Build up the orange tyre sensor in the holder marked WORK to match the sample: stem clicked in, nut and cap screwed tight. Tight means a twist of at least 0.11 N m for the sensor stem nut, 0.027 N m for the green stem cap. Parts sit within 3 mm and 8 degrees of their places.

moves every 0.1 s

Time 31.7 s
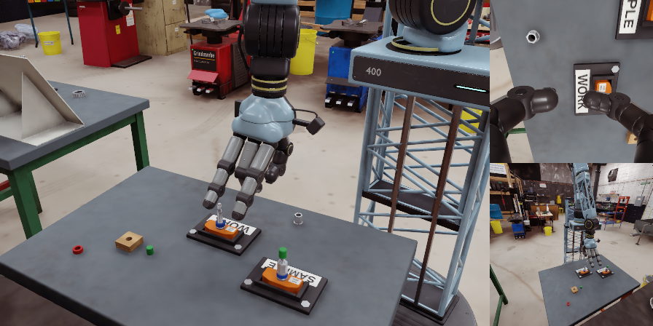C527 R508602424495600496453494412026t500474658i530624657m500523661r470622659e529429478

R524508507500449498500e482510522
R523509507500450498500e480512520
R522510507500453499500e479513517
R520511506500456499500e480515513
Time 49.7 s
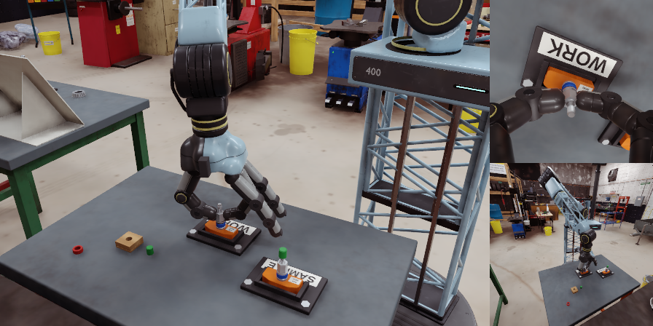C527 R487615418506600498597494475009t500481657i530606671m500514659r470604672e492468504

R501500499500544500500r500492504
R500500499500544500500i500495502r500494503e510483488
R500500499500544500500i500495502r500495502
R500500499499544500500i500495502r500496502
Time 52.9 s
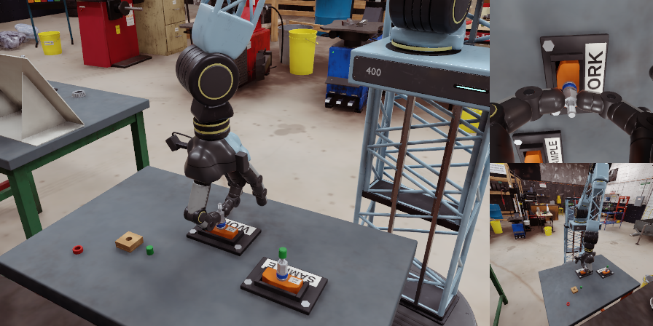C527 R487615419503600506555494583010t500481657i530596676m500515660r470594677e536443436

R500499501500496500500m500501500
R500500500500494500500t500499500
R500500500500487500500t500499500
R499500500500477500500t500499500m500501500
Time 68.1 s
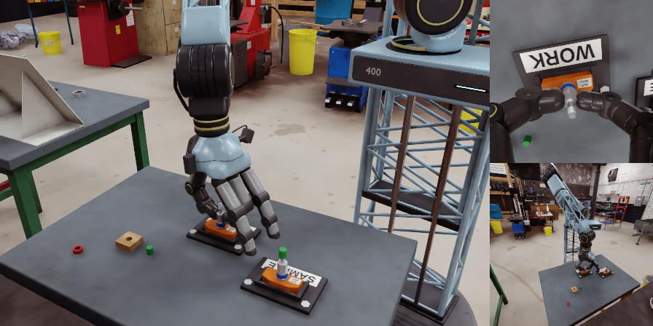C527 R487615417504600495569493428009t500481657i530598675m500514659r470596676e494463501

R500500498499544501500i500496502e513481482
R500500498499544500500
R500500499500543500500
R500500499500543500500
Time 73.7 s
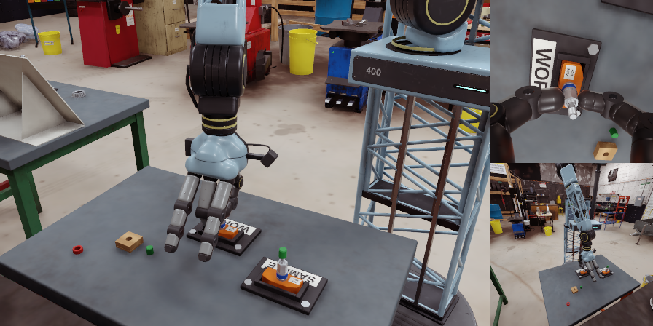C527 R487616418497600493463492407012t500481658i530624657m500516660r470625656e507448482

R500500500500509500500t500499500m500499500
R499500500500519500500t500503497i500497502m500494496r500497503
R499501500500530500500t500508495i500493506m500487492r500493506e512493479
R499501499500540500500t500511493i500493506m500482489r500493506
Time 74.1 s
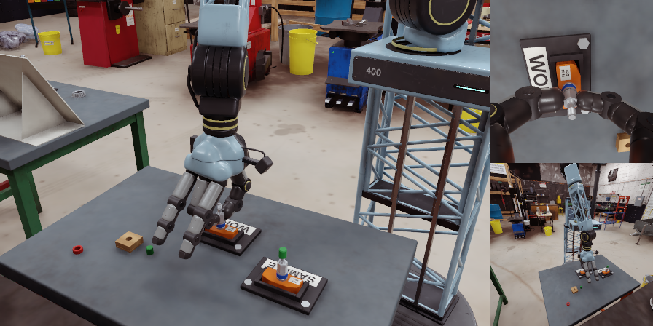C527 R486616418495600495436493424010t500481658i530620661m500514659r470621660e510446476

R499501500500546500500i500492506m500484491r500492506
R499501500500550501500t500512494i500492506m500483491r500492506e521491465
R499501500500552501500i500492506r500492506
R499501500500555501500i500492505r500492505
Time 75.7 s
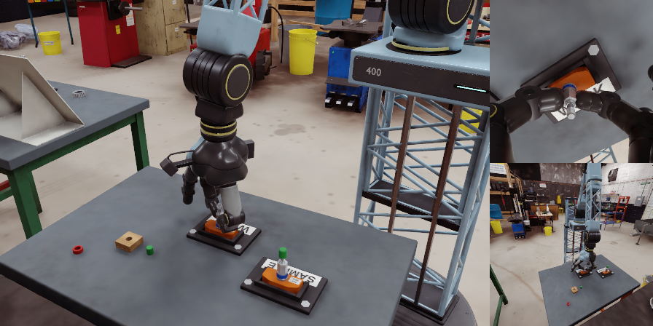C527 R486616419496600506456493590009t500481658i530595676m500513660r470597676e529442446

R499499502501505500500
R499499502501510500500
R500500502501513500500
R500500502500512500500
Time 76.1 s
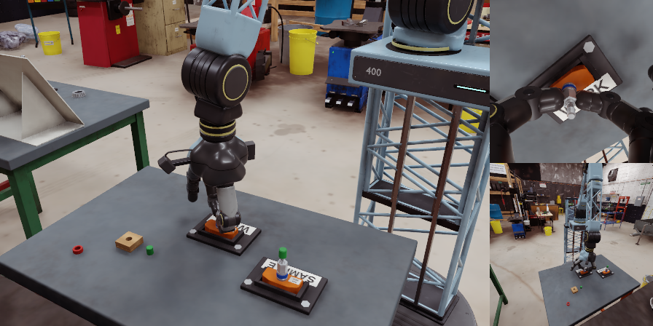C527 R486616419497600507469493595009t500481658i530595676m500513660r470597676e529442445

R499500502500508500500
R499499502
hold
hold
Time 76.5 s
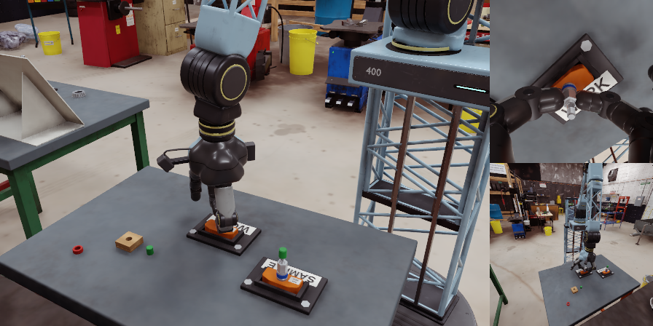C527 R486616419498600506473493596009t500481658i530595676m500513660r470597676e530442445

hold
R500500500500500500500
hold
hold
hold
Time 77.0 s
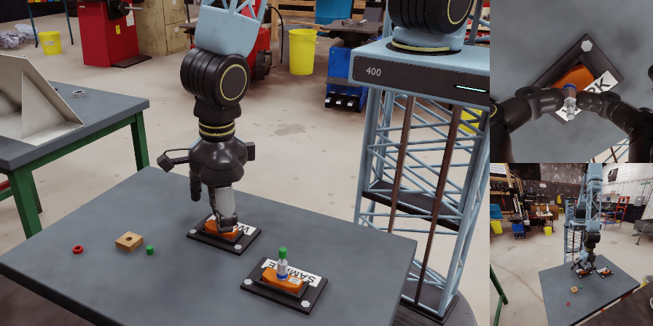C527 R486616419498600506473494596009t500481658i530595676m500513660r470597676e529442445

R500500500500500500500
hold
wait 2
Rt500509495m500488494
Rt500503499m500496499
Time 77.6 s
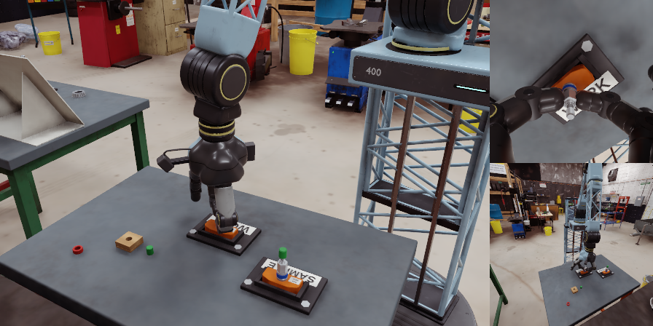C527 R486616419498600506473494596009t500481658i530595676m500513660r470597676e529442445

Rt500499500m500500501
Rm500501500
Rt500499500
Rt500499500m500501499
Rt500496500m500503499
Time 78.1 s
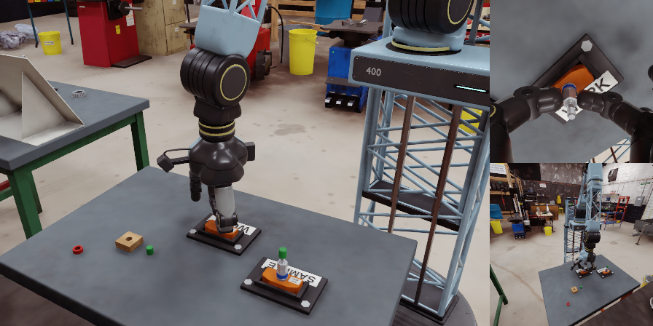C527 R486616419498600506473494596013t500479658i530595676m500516660r470597676e529442445

Rt500492499i500511494m500508499r500510494
Rt500494500i500520489m500509500r500516490
Rt500498500i500520488m500506501r500516490
Ri500517488r500516489
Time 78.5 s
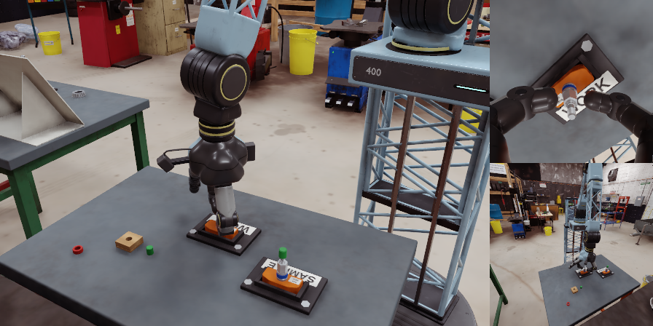C527 R486616419498600506473494596027t500474658i530614665m500524660r470613666e529442445

Ri500511492r500512491
R500497500i500508494r500509493
R500488501501500500500m500499500
R499478502501498500500i500501499
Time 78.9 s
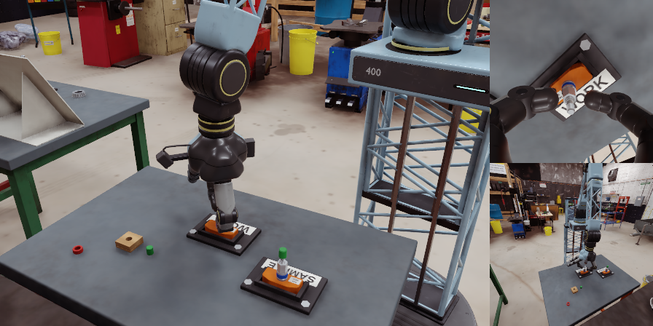C527 R486613419498600507473493596026t500474658i530624657m500524660r470624657e531441445

R496468500500491500500
R492466498499481500500
R485476495499466499500i500502498
R480490493500454498500e480502527
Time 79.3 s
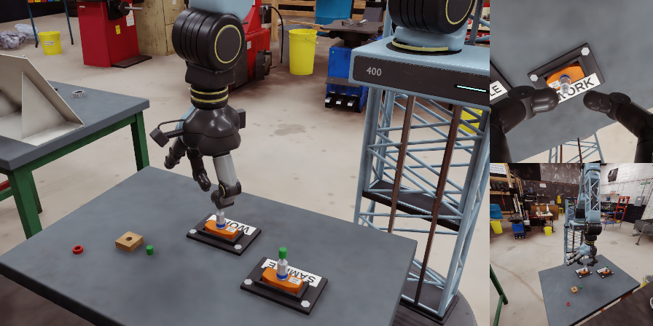C527 R482601417496600505441494580026t500474658i530623659m500523660r470624657e534434453

R476499492500449498500e471509528
R477502492499449498500i500503497
R479503492499451498500
R479504491499452498500
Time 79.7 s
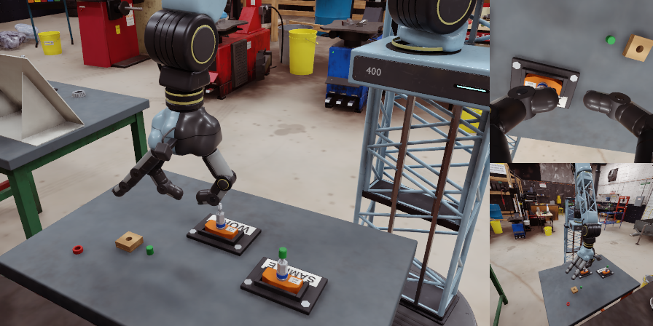C527 R472602414497600502402496521026t500474658i530622659m500523660r470624657e522439464

R478506492499452498500e469520526
R478507493499452498500e468523527
R479508493500452498500e469525524
R479509491500452498500e471527520
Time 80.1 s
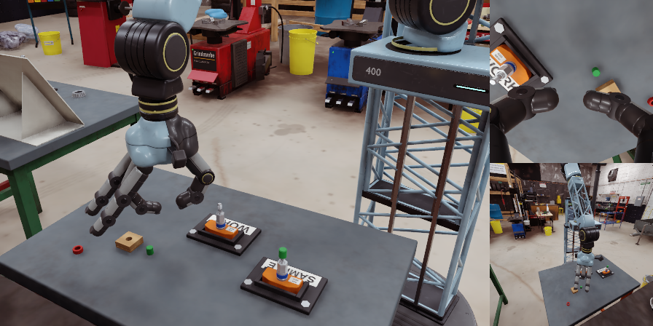C527 R464605411499600500412499453026t500474658i530622659m500523660r470624657e509448474

R479511491500453499500e472529517
R481513493500457499500e475529513
R484514494501463499500e479527509
R488516495501472500500e483525504
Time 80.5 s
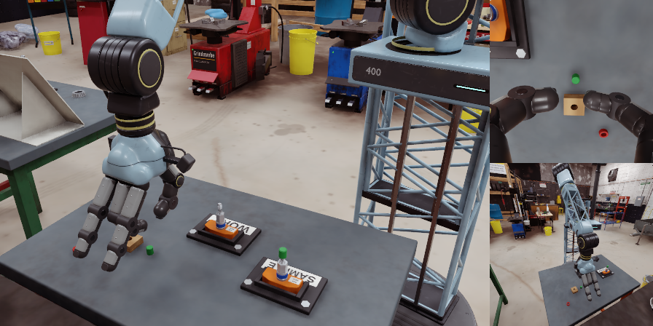C527 R456610408501600501453501412026t500474658i530622659m500523660r470624657e498460480

R491518496500481500500
R496516498500490500500
R499511499
R501506500
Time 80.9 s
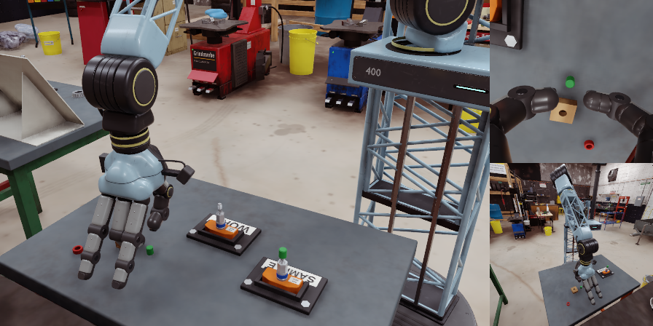C527 R454616407501600502465502406026t500474658i530622659m500523660r470624657e494467480

hold
R500500500
hold
hold
R500501500i500502498
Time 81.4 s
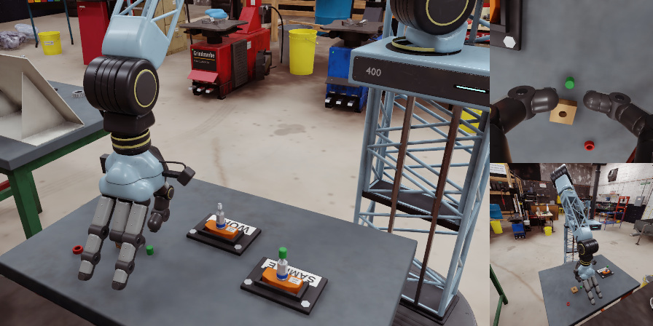C527 R454617407501600501465502406026t500474658i530622659m500523660r470624657e494467479

R500505501499500501500t500504500m500496500
R500510501499499501500t500502499m500497499
R500514501t500505497i500500499m500492496r500498502
R500514500t500502500i500503497m500498500r500500499
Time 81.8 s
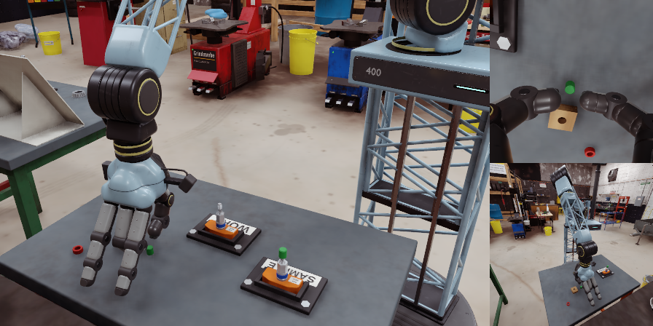C527 R454621407500600501466501406017t500478657i530619662m500518658r470624658e493468479

R500511500t500501500m500497500r500500499
R500506500t500505498i500502498m500492497r500498502
R500503500t500501501i500505495m500501501r500504497
Ri500503497
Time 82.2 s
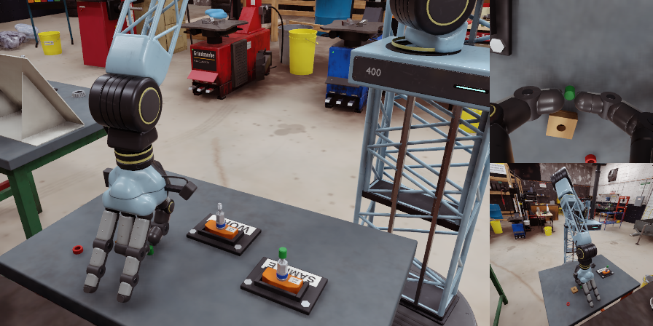C527 R454624407500600501466501406012t500480657i530618662m500515658r470621660e493470477

Rt500499501i500503497
hold
Rt500502500i500507494m500498500
Rt500506500m500495500
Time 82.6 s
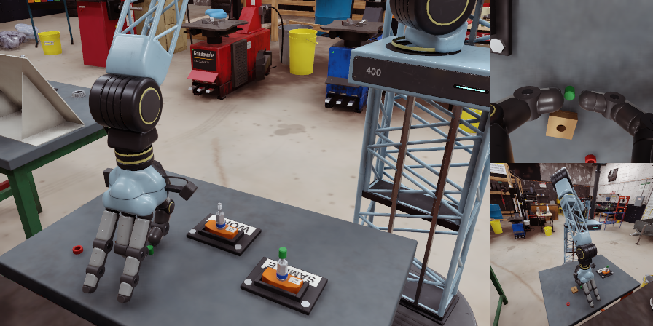C527 R454624407500600501466501406014t500480658i530619662m500517660r470622659e493470477

hold
Rt500505500i500504496m500495500
Rt500504500m500495500
Rt500499500m500499500
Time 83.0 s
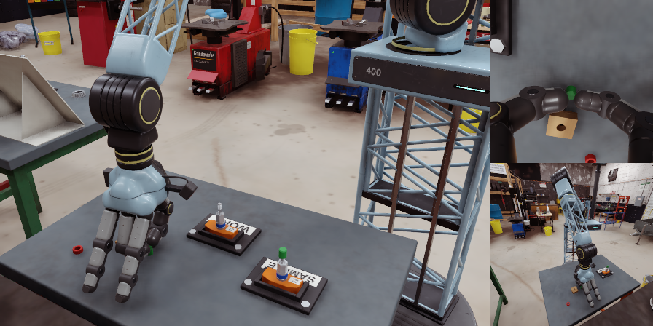C527 R454623407500600501466500406005t500485658i530621660m500513661r470622659e493470477

Rt500500499i500502498m500497498r500501499
Rt500501498i500499500m500495497r500498501
R500499500t500502498i500498502m500496497r500496503
R500494500t500504498i500498502m500495498r500496503
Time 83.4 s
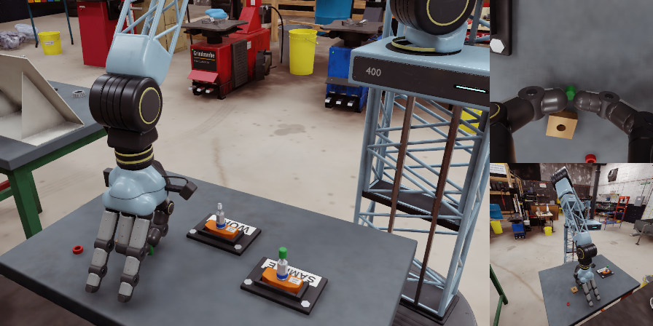C527 R454624407500600501466501406005t500484658i530617664m500512660r470617664e493470477

R501488500500499500500i500498501r500498502
R503481501500493500500i500496503m500494497r500499501
R506476503500484500500t500505497i500495504m500493496r500498501e504487515
R510474505500473500500i500492505m500492496r500496503e503488521
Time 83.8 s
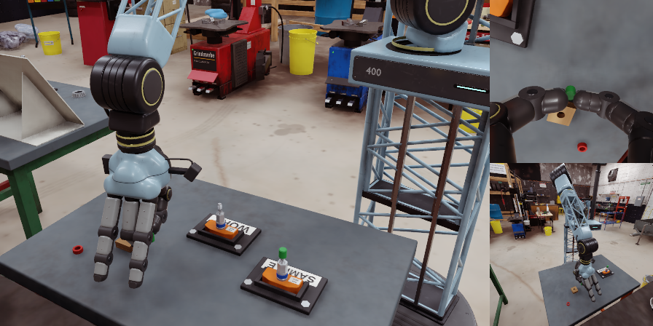C527 R456615408499600500481500402005t500484658i530613667m500512660r470612668e494466481

R514475505500464500500i500495503r500496502e503489524
R517478506500457499500r500495503e502492525
R519481506501452499500e501495526
R519483507501450499500i500505497r500494504e500497526
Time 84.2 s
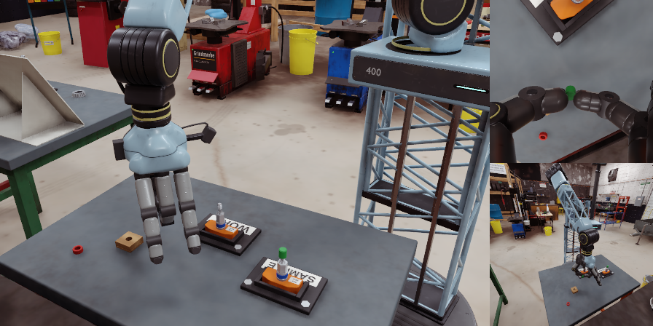C527 R463606410499600501543501410005t500484658i530603673m500512660r470607671e496462491

R519485507500449499500e499499525
R519487507500450499500e499500524
R519489508500451499500e498503523
R518491507500452500500r500501499e498504522
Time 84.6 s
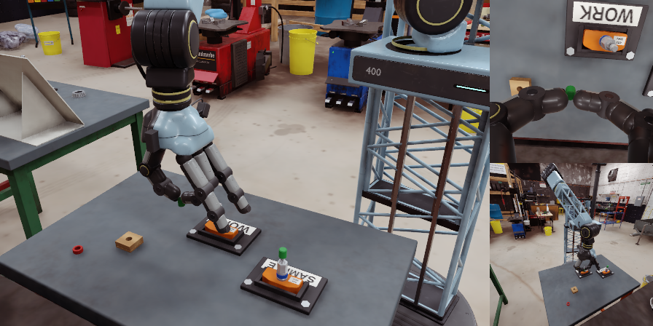C527 R471601413499600500592501461005t500484658i530608670m500512660r470602674e495462501

R518492507500452500500e498505521
R519493506501451499500r500500499e497507520
R519493507501451499500r500498501e497508519
R518495506500453499500r500496502e497508519
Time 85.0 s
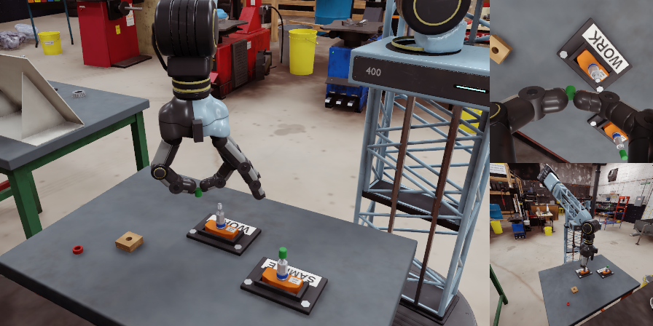C527 R479597416499600500595501530005t500484658i530608670m500512660r470602673e495464510

R517496507500455499500r500495502e497509517
R516498506500459499500e497508514
R513500505500465500500r500497501e496509512
R512502503500471500500r500497501e496509509
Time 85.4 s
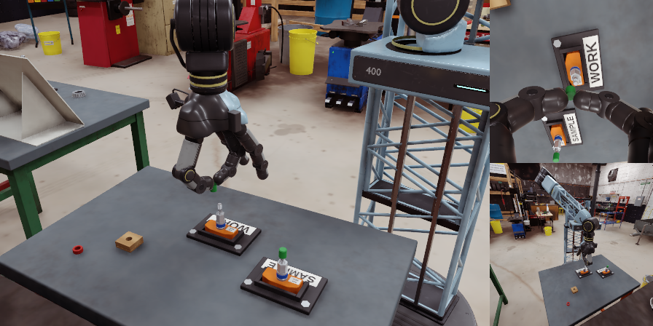C527 R485597418499600499565501576005t500484658i530608670m500512660r470597675e493467516

R509504503500477499500
R506506502501486499500
R502508501
R500506500500499500500
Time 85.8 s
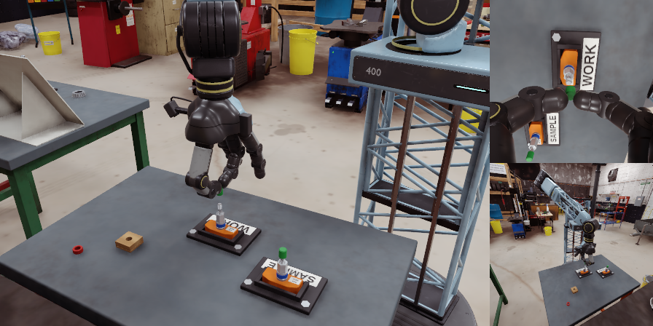C527 R487600419500600500551500586005t500484658i530608670m500512660r470595676e492470517

R500503500
hold
R501500500500500500500
hold
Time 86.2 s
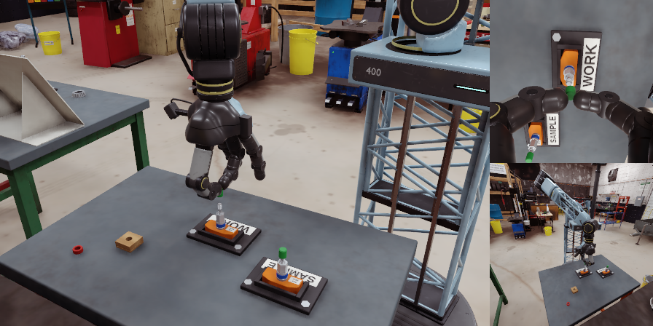C527 R487600419500600500550500586005t500484658i530608670m500512660r470595676e492470517

R500501499
R499503498499499500500
R499505498
R500505499
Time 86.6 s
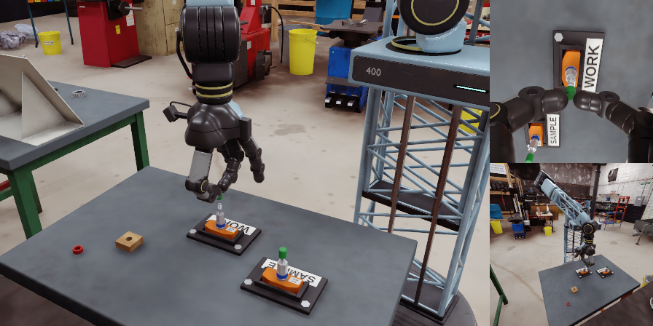C527 R487601418500600499549501587005t500484658i530608670m500512660r470595676e491471517

R500505499
R500505500
R500505501
R500505500
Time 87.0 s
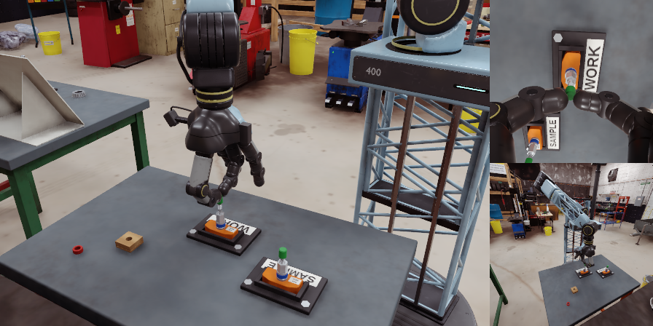C527 R487603418500600499549501587005t500484658i530608670m500512660r470595676e491472516

R500505499
R500505500
R500504500
R500504500e498505500
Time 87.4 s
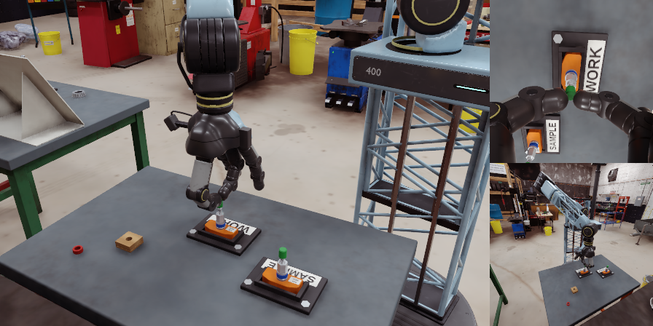C527 R486605418500600499549501587005t500484658i530608670m500512660r470595676e490473516

R500504500e498504501
Re499502501
R500500500
hold
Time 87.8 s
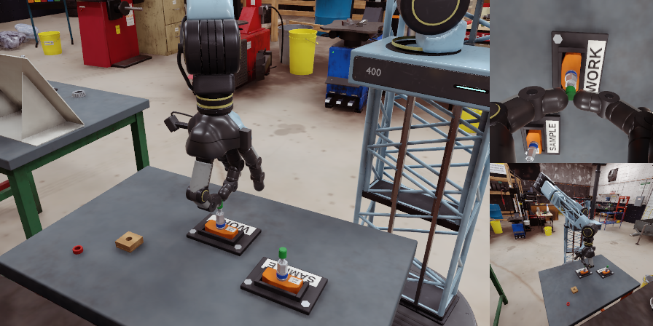C527 R486606418500600499549501587005t500484658i530608670m500512660r470595676e490474516

hold
hold
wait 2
R501500500500512500500
R501500500500525500500
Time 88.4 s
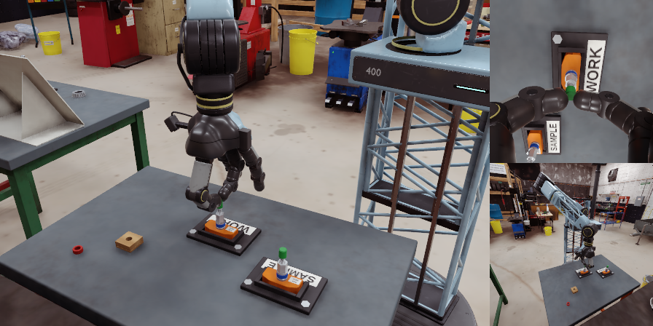C527 R487606418500600499554501584005t500484658i530608670m500512660r470595676e490473515

R501500499500535501500e505487491
R500500499500540501500
R500500500500543500500
R500501499500544500500e507486488
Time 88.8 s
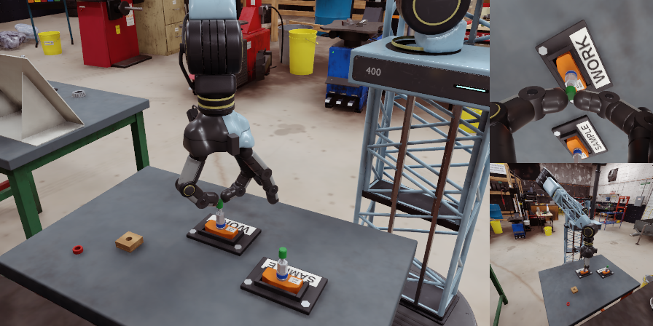C527 R487606418499600499590501543005t500484658i530608670m500512660r470595676e493467511

R501501499500543500500
R500500499500544500500e507487487
R501501499500545500500
R500501498500545501500e508486484
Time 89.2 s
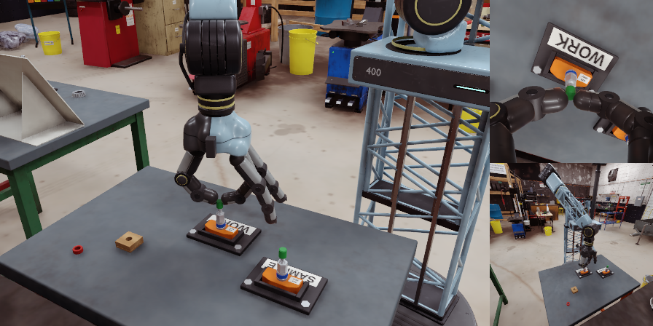C527 R487606417499600500598501480005t500484658i530608670m500512660r470595676e496461505

R500501499500545500500
R500501499500545500500
R500501499500546500500e510486483
R500501499500547500500
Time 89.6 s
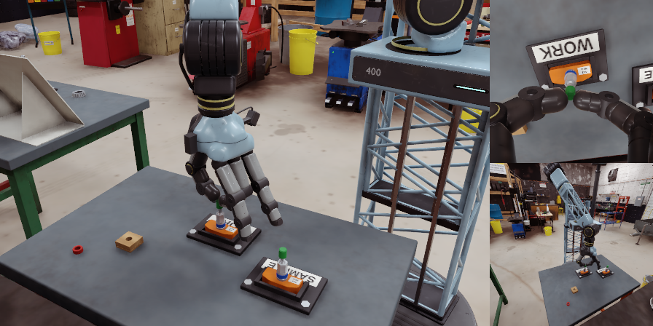C527 R487606417499600500565501424005t500484658i530608670m500512660r470595676e500455498

R500501499500547500500e510487483
R500501499500548500500
R500501499500548500500e512487481
R500501500500549500500
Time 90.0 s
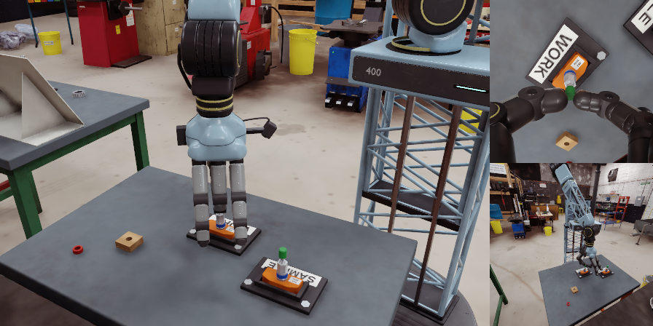C527 R486606417499600501511501401005t500484658i530608670m500512660r470595676e505449491

R499501500500550500500e513488481
R499501499500551501500e512489481
R499501500500552501500
R500501501500552500500
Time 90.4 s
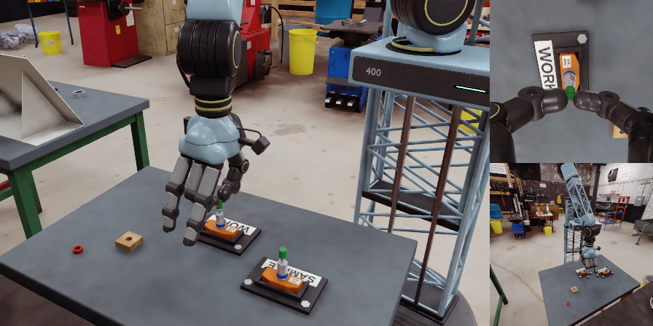C527 R486606417500600501434501425005t500484658i530608670m500512660r470595676e510444483

R500501500500552500500
R500501500500553500500e514491480
R500501500500554501500
R500501501500555500500
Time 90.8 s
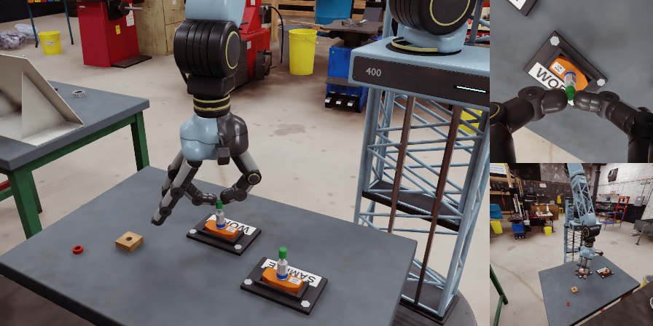C527 R486606418501600501400501492005t500484658i530608670m500512660r470595676e517440474

R500501501500557500500
R500501501500558501500e516493479
R501501501500559501500
R501501501500559500500
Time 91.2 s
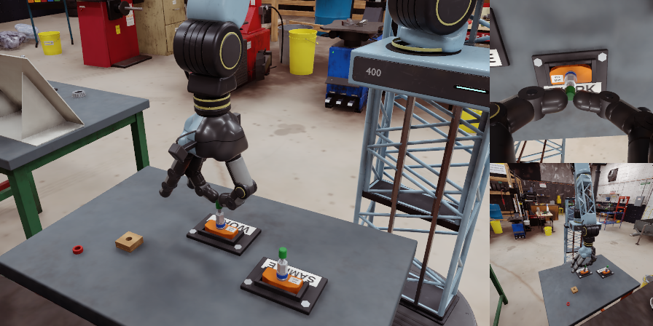C527 R486606418501600500427501568005t500484658i530608670m500512660r470595676e524437465

R501501500500559500500
R501501500500559500500
R501501500500559501500e517497476
R501501500500559500500
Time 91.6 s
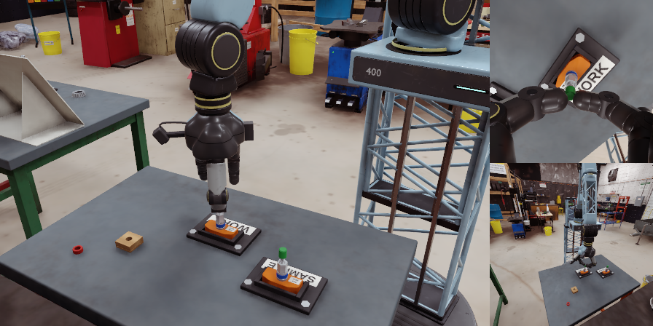C527 R486606418500600499504501600005t500484658i530608670m500512660r470595676e531435455

R501501500500559500500
R501501500500558500500
R501501500501544500500
R500500500501521500500
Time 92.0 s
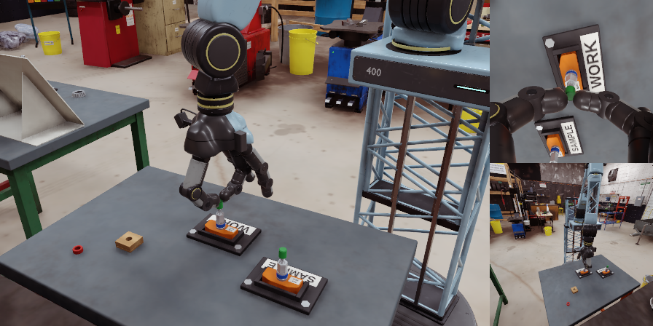C527 R487606418500600499573501568005t500484658i530608670m500512660r470595676e538435446

hold
R500501500t500506497m500493497
hold
hold
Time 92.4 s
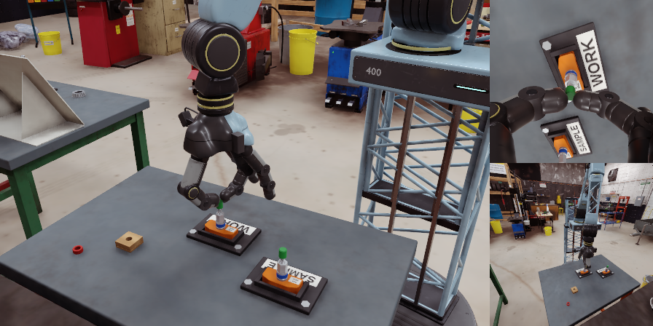C527 R487606418499600499576501565005t500484658i530608670m500512660r470595676e539435445

R500500500500499500500t500504498m500495498
R500500500500497500500t500501499m500498499
R500500500500496500500t500499500m500501500
R500500500500494500500e502500498
